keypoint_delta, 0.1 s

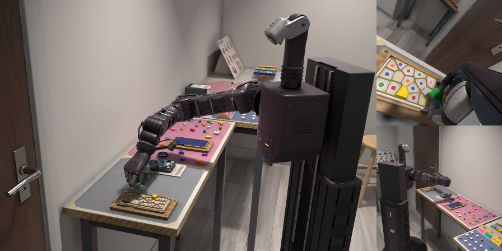R -140 628 1133, 0 100 0, -54 0 -84, 9, tips 15 23 91, 15 53 92, 6 37 60, -8 34 54, -18 33 49. Base. Camera 1500, 1 34 94, 100 -3 0

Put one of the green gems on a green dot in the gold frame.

R497516487494500496501499502t500500500i500499500m500500501r500500500l500500501 B500500500
